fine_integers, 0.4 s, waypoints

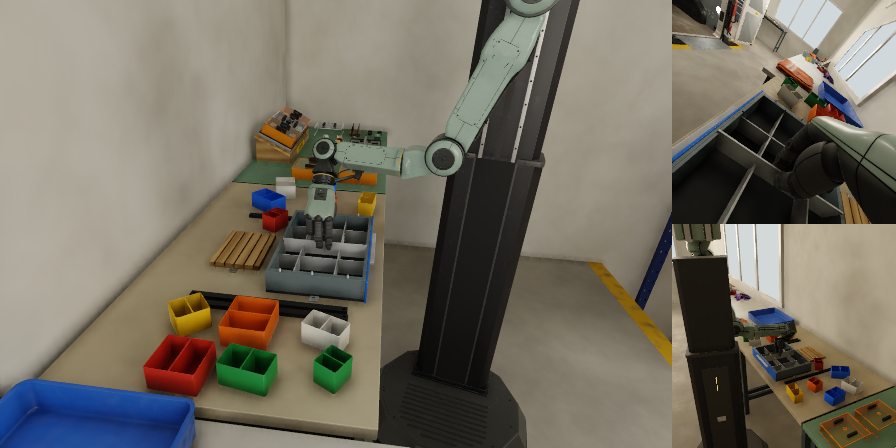R 192 -417 66, 1 2 -100, 98 21 1, 0, tips 19 49 149, 32 65 151, 8 66 150, -13 52 68. Base. Camera 1214 -26 653, -85 -30 -43, -35 94 4
19207,-41706,6649,-19698,-24407,-321,0,1919,4920,14896,3151,6470,15061,769,6566,14963,-1348,5212,6759,0,0,0

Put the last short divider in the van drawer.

19144,-41723,5155,-19793,-24558,-530,0,2126,6667,14252,2931,5583,14741,707,5680,14548,-1347,5220,6761,8,0,-2
